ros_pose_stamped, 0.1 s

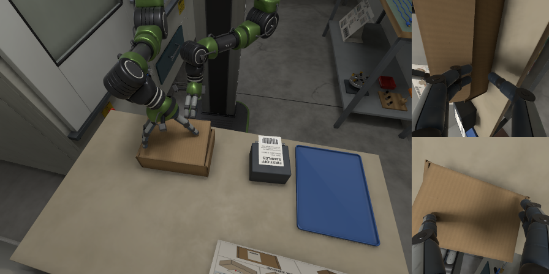R 641 -57 930, 15 1 -99, 41 -91 5, 126, tips 0 -88 139, 12 77 145, -12 77 145. L 508 -19 867, 81 2 -59, -59 -2 -81, 28, tips 0 22 145, 12 -23 147, -12 -23 148. Base. Camera 993 152 1472, -56 -14 -82, -18 98 -4
right_pose: {position: {x: 0.6414, y: -0.0568, z: 0.9300}, orientation: {x: 0.975, y: 0.210, z: 0.072, w: 0.010}}
right_gripper: {position: 0.1261}
right_thumb: {thumb_x: 0.0000, thumb_y: -0.0885, thumb_z: 0.1388}
right_index: {index_x: 0.0115, index_y: 0.0771, index_z: 0.1446}
right_middle: {middle_x: -0.0115, middle_y: 0.0769, middle_z: 0.1446}
left_pose: {position: {x: 0.5079, y: -0.0188, z: 0.8671}, orientation: {x: -0.639, y: 0.622, z: -0.317, w: 0.323}}
left_gripper: {position: 0.0280}
left_thumb: {thumb_x: 0.0000, thumb_y: 0.0223, thumb_z: 0.1453}
left_index: {index_x: 0.0115, index_y: -0.0227, index_z: 0.1474}
left_middle: {middle_x: -0.0115, middle_y: -0.0229, middle_z: 0.1477}
base: {forward: 0.0000, left: 0.0000, turn_left: 0.000}

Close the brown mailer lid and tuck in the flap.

right_pose: {position: {x: 0.6596, y: -0.0593, z: 0.9239}, orientation: {x: 0.956, y: 0.276, z: 0.094, w: -0.032}}
right_thumb: {thumb_x: 0.0000, thumb_y: -0.0787, thumb_z: 0.1439}
right_index: {index_x: 0.0115, index_y: 0.0778, index_z: 0.1443}
right_middle: {middle_x: -0.0115, middle_y: 0.0777, middle_z: 0.1443}
left_pose: {position: {x: 0.5082, y: -0.0187, z: 0.8668}, orientation: {x: -0.639, y: 0.622, z: -0.316, w: 0.324}}
left_thumb: {thumb_x: 0.0000, thumb_y: 0.0226, thumb_z: 0.1451}
left_index: {index_x: 0.0115, index_y: -0.0232, index_z: 0.1478}
left_middle: {middle_x: -0.0115, middle_y: -0.0215, middle_z: 0.1468}
base: {forward: -0.0001, left: -0.0001, turn_left: 0.000}
